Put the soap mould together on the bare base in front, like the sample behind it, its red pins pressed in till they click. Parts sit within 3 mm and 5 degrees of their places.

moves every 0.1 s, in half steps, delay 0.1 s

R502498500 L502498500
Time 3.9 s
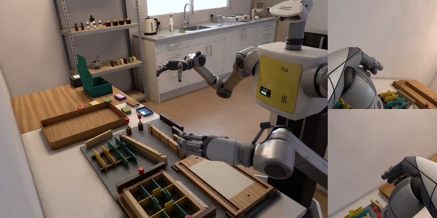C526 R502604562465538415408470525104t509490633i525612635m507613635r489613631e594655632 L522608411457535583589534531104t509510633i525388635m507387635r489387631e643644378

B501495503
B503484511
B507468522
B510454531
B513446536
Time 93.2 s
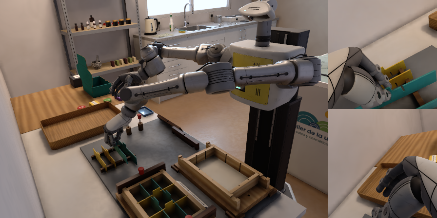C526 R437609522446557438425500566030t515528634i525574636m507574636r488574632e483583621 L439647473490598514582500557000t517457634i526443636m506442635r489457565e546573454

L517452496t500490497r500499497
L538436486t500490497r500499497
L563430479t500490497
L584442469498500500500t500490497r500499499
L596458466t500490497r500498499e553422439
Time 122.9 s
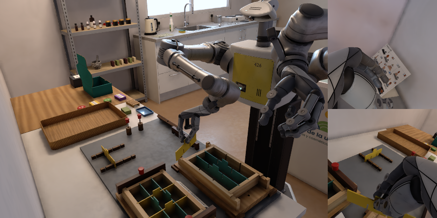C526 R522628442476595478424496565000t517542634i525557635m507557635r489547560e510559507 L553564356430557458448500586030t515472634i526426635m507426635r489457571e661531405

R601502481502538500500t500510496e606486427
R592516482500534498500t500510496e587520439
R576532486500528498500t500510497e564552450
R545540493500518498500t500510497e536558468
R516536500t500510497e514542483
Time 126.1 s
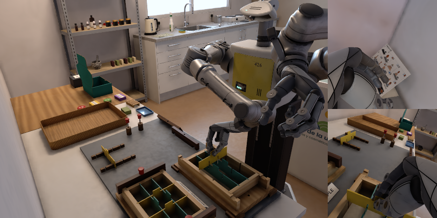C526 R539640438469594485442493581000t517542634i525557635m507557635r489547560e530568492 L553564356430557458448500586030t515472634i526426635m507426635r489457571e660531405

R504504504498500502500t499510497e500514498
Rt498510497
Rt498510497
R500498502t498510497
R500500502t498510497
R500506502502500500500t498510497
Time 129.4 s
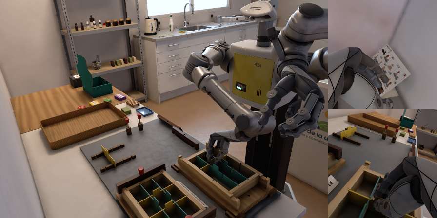C526 R539649438468594485442493581002t517541634i525559635m507558636r489547560e531574491 L553564356430557458448500586030t515472634i526426635m507426635r489457571e660531405

Rt500499500i500501500m500501499
Rt500499500i500501500m500502500
Rt499495500i500505500m500505500
Rt499494500i500507500m500507500r500498505
Rt499496500
Rt500499500r500499506
R502484504r500499506 L491498511500504500500t501495500i500503500m500504500
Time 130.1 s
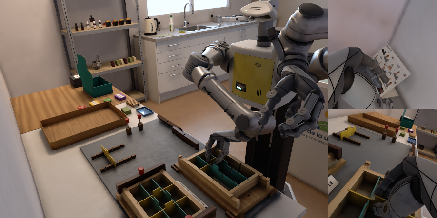C526 R539649438468594485442493581015t516535634i525566635m507565635r489545565e531574491 L553564356430557458448500586030t515472634i526426635m507426635r489457571e660531405

R502458504r500499505e506466501 L471498527500510498500t501493500i500504500m500505500
R495428508500500502500t499497500i500503500m500504500r500499504e505436507 L451498547502518496500i500504500m500505500
R486406515t499493500i500507500m500507500e502414514 L435496563502524496500t501496500i500504500m500505500
R473398525498498504500t499493500m500507500e497394528 L424496572502528496500i500504500
R460402538495496506500e486390541 L420496574503528494500t500497499i500501500m500502499r500500499
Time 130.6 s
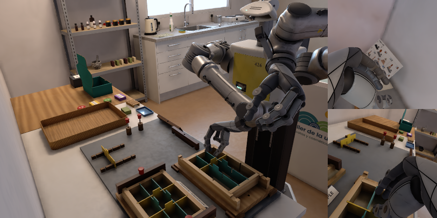C526 R538634440467593485442493581024t515531634i525571635m507571635r489544571e531556495 L542564366426560468460499592017t516465634i526432635m507433635r489457571e653528406

R447416549493496507500e468408551 L422496574503528494500t500499500i500501500m500501500r500499500
R436428557493496507500 L422498574503530494500i500501500r500499500
R429442563493496509500 L420500572502530496500t500501500r500500501
R425450566491496509500 L420500572502530496500t500501500i500501500r500501500
R422462570491496509500 L422502572502530496500e441490508
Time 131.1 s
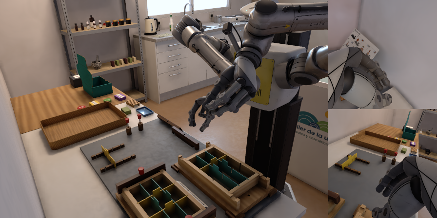C526 R522615452461589477439494579030t515528634i525573635m507574635r489544571e519536511 L521565385424564489485499599014t516464634i526434635m507434635r489456572e639523407

R420470572491496509500 L424504572500530496500
R418478574491496511500 L422508572500528496500
R416486573491494511500 L422512572500528496500
R416492573491494511500 L422516570501528494500
R415498575491496511500 L422518570501530494500e426506510
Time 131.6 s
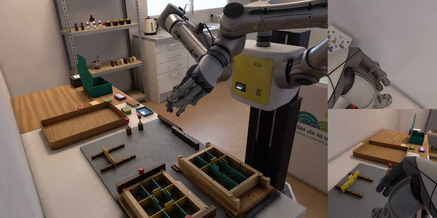C526 R500609470456583466435496576030t515528634i525573635m507574635r489544571e504528533 L500568403427568508510498600014t516464634i526434635m507434635r489457571e622522409

R417498576489496511500 L422520570500528496500e426508512
R415500575489496511500 L422524570498528496500e424516512
R415500575489494509500 L422528570498528496500e422524512
R416500573491494509500 L422532568498528496500e420528514
R416498573489494511500 L424534568500528498500e420534514
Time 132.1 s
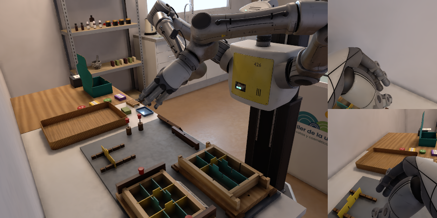C526 R478609488451575456431498572030t515528634i525573635m507574635r489544571e494527558 L480574421435572526534497594014t516464634i526434635m507434635r489457571e603526413

R418498574489496511500 L427538567500526498500
R417498576489496509500e483512603 L429544565498526498500
R415500575489496509500e487514605 L429548565498526498500
R418500574489494511500 L429552561498524496500
R418500574489494511500 L431556559498524496500
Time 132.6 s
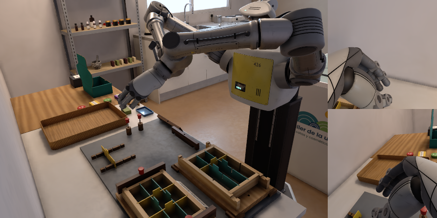C526 R456609506448566446428499569030t515528634i525573635m507574635r489544571e490530586 L461586439445574539555496584014t516464634i526434635m507434635r489457571e584536418

R418498570489494509500 L434560557498524498500
R423498566489496509500e504530591 L438564556498524500500
R444498550491496507500e507520563 L440570552498522500500
R475496524 L445574548498520500500
R496496504 L449580545498518500500
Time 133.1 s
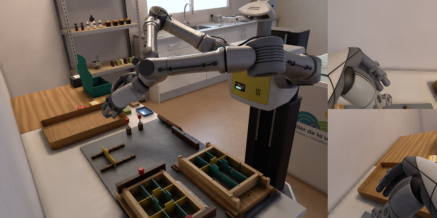C526 R437609522447557438424500565030t515528634i525573635m507574635r489544571e491535607 L443605455458577548572496569014t516464634i526434635m507434635r489457571e566555424

L454584539498516500500
L458590536498514500500
L462594534498512500500
L471600527498510500500
R504496500 L478602520498508500500
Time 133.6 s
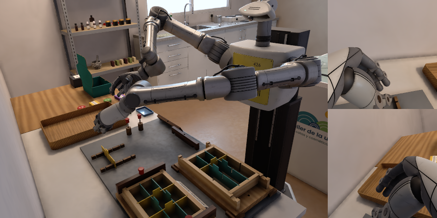C526 R437609521446557438424500566030t515528634i525573635m507574635r489544571e491535606 L433625465466578552580495560014t516464634i526434635m507434635r489457571e554577434

L487596511498506500500
L495580506
L502554500
L504524500
L504504500
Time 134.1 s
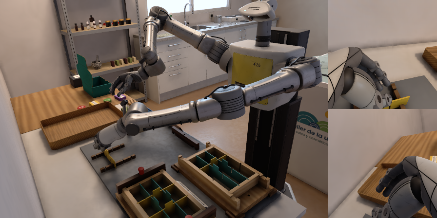C526 R437609521446558438424500566030t515528634i525573635m507574635r489544571e491535607 L430646467468579552582495557014t516464634i526434635m507434635r489457571e552591440

hold
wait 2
R504498498
R506498497 L508494499
R507498495
R504496496
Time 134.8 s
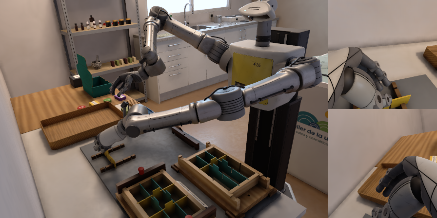C526 R437609521446558438424500566030t515528634i525573635m507574635r489544571e491535606 L430646467468579552582495557014t516464634i526434635m507434635r489457571e552590439

hold
hold
L506512503
L506526503
L506532503
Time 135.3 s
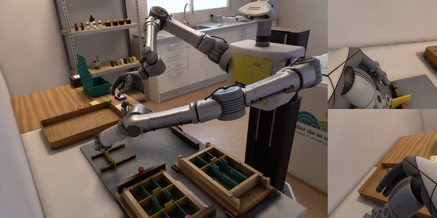C526 R438608521446557438424500566030t515528634i525573635m507574635r489544571e491535606 L430647467468579552582495557014t516464634i526434635m507434635r489457571e552592440

L506530501
L506524501
L504516500
L504506500
hold
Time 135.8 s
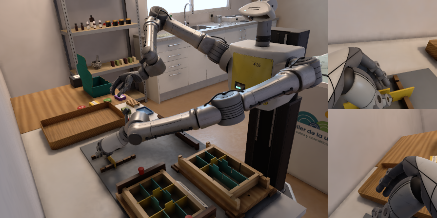C526 R438608521446557438424500566030t515528634i525573635m507574635r489544571e491535606 L430654467468579552582495557014t516464634i526434635m507434635r489457571e552596441

hold
Lt500497500i500503500m500504500
Lt501496500i500505500m500505500
Lt501496500m500505500
Lt501496500i500505500m500505500
Lt501496500i500505500m500505500
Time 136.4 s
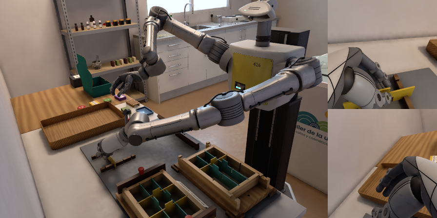C526 R438608521446557438424500566030t515528634i525573635m507574635r489544571e491535606 L430654467468579552582495557004t517460634i526439635m507441636r489457571e552596441

Lt501496500i500505500m500505500
Lt500499500i500501500m500501499
Lt500495498i499502499m499503498r500500499
Lt501490496i499503498m499504497r500500497
Lt501490496r500500497
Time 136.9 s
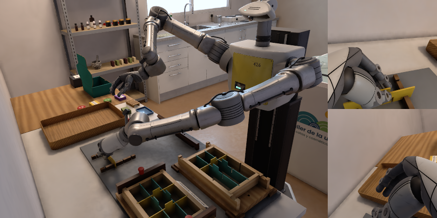C526 R438608521446557438424500566030t515528634i525573635m507574635r489544571e491535606 L430654467468579552582495557000t517459634i526442635m507443636r489457571e552596441

L506492501t501490497i499504499m500505498r500500497
L506484501t500491498i499505499r500500497
L504472500t500491497r500500497
L504462500t500491497r500500497
L504464500t500491497r500499497
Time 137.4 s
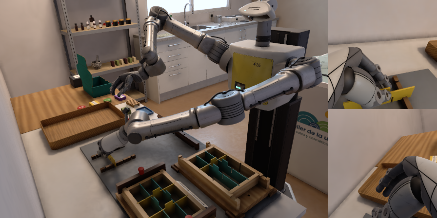C526 R438608521446557438424500566030t515528634i525573635m507574635r489544571e491535606 L430651467468579552582495557000t517458634i526443636m507443636r489457565e552593440

Lt500491497r500499497
L506494501t500491497
Lt500491497r500499498
Lt500491497
L506484499t500491497r500499499
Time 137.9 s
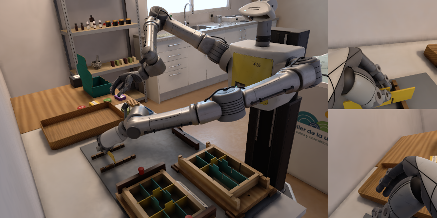C526 R437608521446557438424500566030t515528634i525573635m507574635r489544571e491535606 L430648467468579552582495557000t517458634i526443636m507443636r489455561e552592439

L510462497500498500500t500491497r500498499
L527440493500492502500t500491497
L554428486500482502500t500491497e525382458
L581434476498472500500t500491497e534350463
L598450470498466500500t500491497e538346482
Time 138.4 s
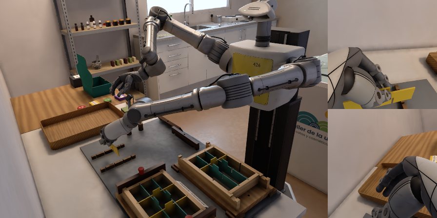C526 R438608521446557438424500566030t515528634i525573635m507574635r489544571e491535606 L439635464461579548575496567000t517458634i526443636m507443636r489453560e557569432

L606470467498464500500t500491497e539370494
L608486465496462498500t500491497e539402496
L609496463496460498500t500491497
L606498465496460498500t500491497
L604500467496462498500t500491497
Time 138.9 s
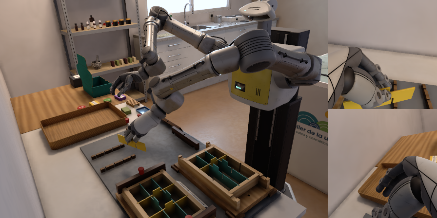C526 R438608521446557438424500565030t515528634i525573635m507574635r489544571e491535606 L465631455447579531549498587000t517458634i526443636m507443636r489453560e568544428

L604500467496462498500t500491497
L604500467496462498500t500491497
L604500467496460498500t500491497e519476496
L604500467496460498500t500491497e516478500
L604500467496460498500t500491497e514482500
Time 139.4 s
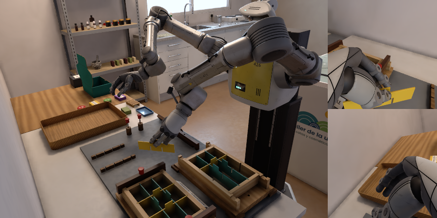C526 R438608521446557438424500565030t515528634i525573635m507574635r489544571e491535606 L490631445440579510517501599000t517458634i526443636m507443636r489453560e575536426

L604502467496460498500t500491497
L602500467496460498500t500491497
L602502467496460498500t500491497
L602500467496460498500t500491497
L602500467496460496500t500491497
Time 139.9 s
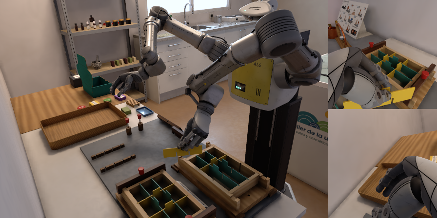C526 R438608521446557438424500565030t515528634i525573635m507574635r489544571e491535606 L516631436440579487483503598000t517458634i526443636m507443636r489453560e580533423

L600500466496460496500t500491497e511498491
L600502466498460496500t500491497e513500489
L600502466498460496500t500491497
L598504468498462496500t500491497
L592512470498464496500t499491497
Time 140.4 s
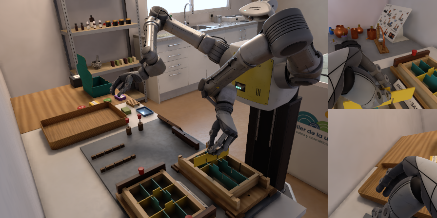C526 R438608521446557438424500565030t515528634i525573635m507574635r489544571e491535606 L541631427450580467452505587000t517458634i526443636m507443636r489453560e585533419

L569522477498472498500t499491497
L537532488t499491497
L513528495498494498500t499491497
L504516498t499491497
Lt499491497
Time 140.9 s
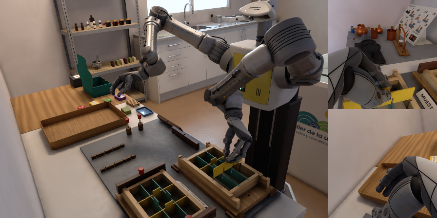C526 R437608521446558438424500566030t515528634i525573635m507574635r489544571e491535606 L550637423455580460441507580000t517458634i526443636m507443636r489453560e583538417

Lt499491497
Lt499491497i498505498
Lt499491497
Lt499491497
L500500502t499491497
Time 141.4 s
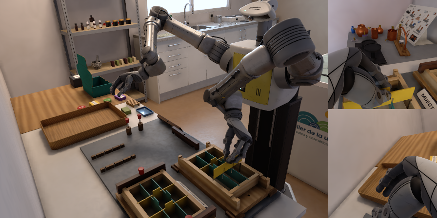C526 R438608521446557438424500566030t515528634i525573635m507574635r489544571e491535606 L550637423456580460441507580000t517458634i525443636m507443635r489453560e583538417

Lt499491497
L502500500t499491497
Lt499491497
Lt499491497
Lt499491497
L502502500500502500500t499491497
Lt499491497
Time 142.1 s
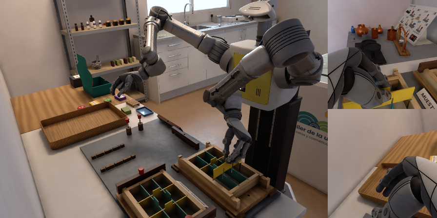C526 R438608521446557438424500566030t515528634i525573635m507574635r489544571e491535606 L550637423456580461441507581000t517458634i525443636m507443635r489453560e583539417

L502502498498502498500t499491497
L504502498t498491497
L502504500t498491497
L502504500t498491497
L502504498502500498500t498491497
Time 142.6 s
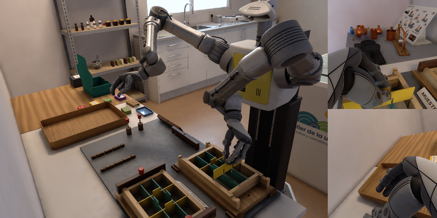C526 R438608521446557438424500566030t515528634i525573635m507574635r489544571e491535606 L550639423456581460442508581000t517458634i525443636m507443635r489453560e582540417

L502504498t498491497i500504498
L500504498t498491497
L500502498498500502500t498491497
L500502500498500504500t498491497
L504504502497500506500t498491497
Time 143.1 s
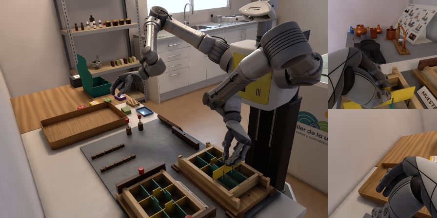C526 R438608521446557438424500566030t515528634i525573635m507574635r489544571e491535606 L549640423456581460442508581000t517458634i526442635m507443636r489453560e581540417

L506508503495500506500t498491497
L506510503495500506500t498491497
Lt498491497
Lt498491497
Lt498491497
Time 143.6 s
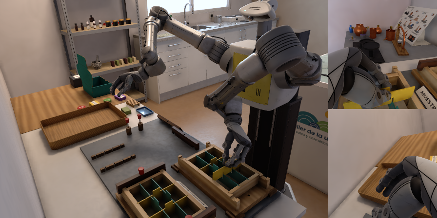C526 R437608521446557438424500566030t515528634i525573635m507574635r489544571e491535606 L550641423453578458442508581000t517458634i526442635m507443636r489453560e579543418

Lt498491497
Lt498491497
L504500500t498491497
L502504500502500500500t498491497
L502510498t498491497
L502510498502500498500t498491497
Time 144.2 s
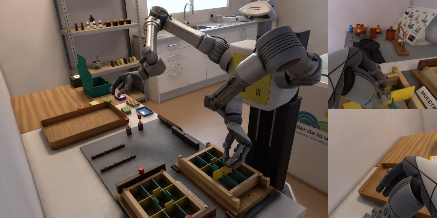C526 R438608521446557438424500566030t515528634i525573635m507574635r489544571e491535606 L550642424453578459442508581000t517458634i526442635m507443636r489453560e579544417

L502508500t498491497
L502508500t498491497e494504503
L502510500t498491497
L504510500t497491497
L504510500t497491497
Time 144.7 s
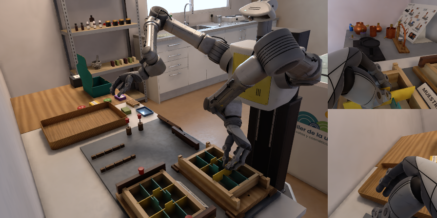C526 R438608521446557438424500566030t515528634i525573635m507574635r489544571e491535606 L550645423454579459442508581000t517458634i526442635m507443636r489453560e577545418

Lt497491497
Lt497491497
Lt497491497
Lt497491497
L502500500t497491497
L502508500t497491497
L502514500502500500500t497491497
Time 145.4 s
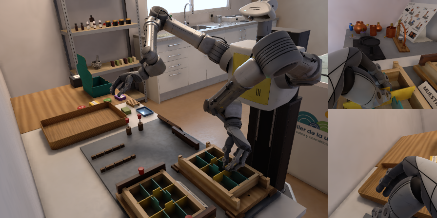C526 R438608521446557438424500566030t515528634i525573635m507574635r489544571e491535606 L550646424454579459442508581000t517458634i526442635m507443636r489453560e577546418

L502516500t497491497
L502512498t497491497
Lt497491497
Lt497491497
Lt497491497
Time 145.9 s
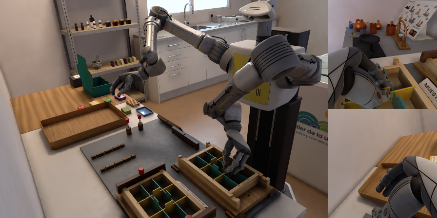C526 R438608521446557438424500566030t515528634i525573635m507574635r489544571e491535606 L550649423454579460442507581000t517458634i526442635m507443636r489453560e576549417

L502500500t497491497
R504498500 Lt498493498i499503499m500503499
R514498503498492496500t500501500i500499500m500499500 Lt499498500i500501500m500501500
R525496507499482492500 Lt500501500i500499500m500499500
R535496512499474488500
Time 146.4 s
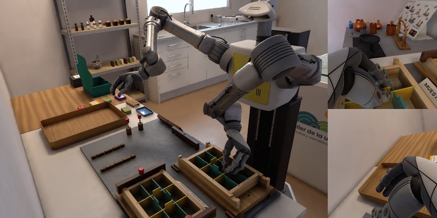C526 R439609521450558436422502563029t515528634i525573635m507573635r489544571e492536610 L550649423454579460442507581000t517458635i526442636m507443636r489453560e576549417

R541498512502468484500 Li500499500
R545500513502464484500 Lt500501500i500499500m500499500
R545502511502464484500 Lt500503500i500497500m500497500
R545504511502464482500 Lt499507500i500494500m500492500r500501503
R545506509504464482500 Lt499505500i500494500r500503506
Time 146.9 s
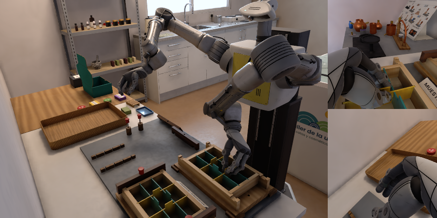C526 R450609524477564426409512539028t515529634i525572635m507573635r489544571e500540629 L550649424454579460442507581006t517461634i526439635m507440636r489453560e576549417

R545508511506464485500e523530551 Lr500503507
R545508509506464485500e517532544 Lr500502507
R543512509506462483500e514532538
R543514509508462485500 L502496500r500500503
R544518507508464485500 L502474500
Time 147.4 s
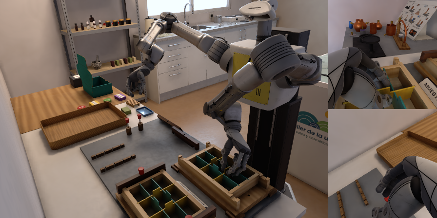C526 R463612526510569428404525510028t515529634i525572635m507573635r489544571e505547640 L550649423454579460442507581016t516465634i526434635m507434636r489457570e576549417

R546520507508464485500 L504446498t500501500i499498500m500499499
R548522507510464485500 L507418491500500502500t499504500i499495500m500495500
R546526507511464487500 L510404481500500504500t499507500i500493500m500493500
R546530505511464487500 L514402463497502506500e588422487
R546534505511464487500 L520412446497502508500e602432483
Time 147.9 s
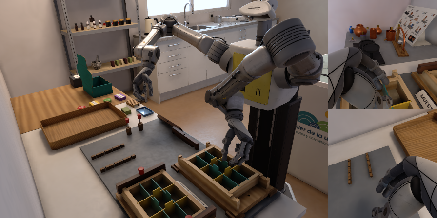C526 R474619529539572442408536483028t515529634i525572635m507573635r489544571e505550641 L551632421453579460442506581026t515470634i526428635m507428636r489457571e591532415

R548540505511464489500 L528424431495502512500
R548546505513464491500 L533436421495500513500
R548556503513464491500 L533446413493500513500
R546568503515466492500 L534456409493500513500
R542584502513468493500 L536466405494502515500e633526460
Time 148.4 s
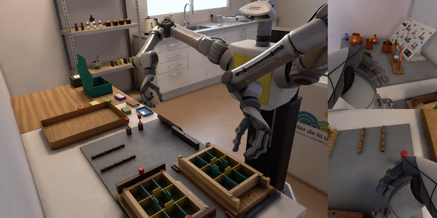C526 R487631531560572466421547461028t515529634i525572635m507573635r489544571e499552635 L557615402445572458443504582030t515472634i526427635m507426636r489457571e622525408

R538592504513472495500 L537474401494502515500e642552455
R526584503508482497500 L539482400492502515500e635564462
R514566501504492498500 L541490398492500517500
R506536501 L538494406492502517500e606558487
L533498417493502513500e585552493
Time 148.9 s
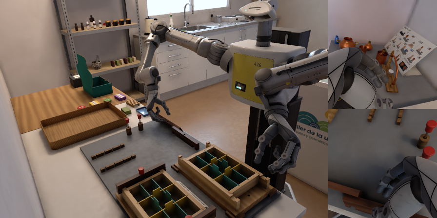C526 R494651532568572483431554452028t515529634i525572635m507573635r489544571e491557626 L566609377435562456444500583030t515472634i526427635m507426636r489457571e656538400

L522500448495500508500
hold
L500498498
hold
hold
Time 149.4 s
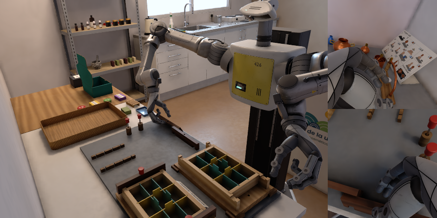C526 R494652532567572482430553452028t515529634i525572635m507573635r489544571e491557626 L569609367432558455444500583030t515472634i526427635m507426636r489457571e663542400

hold
R502498502
hold
hold
hold
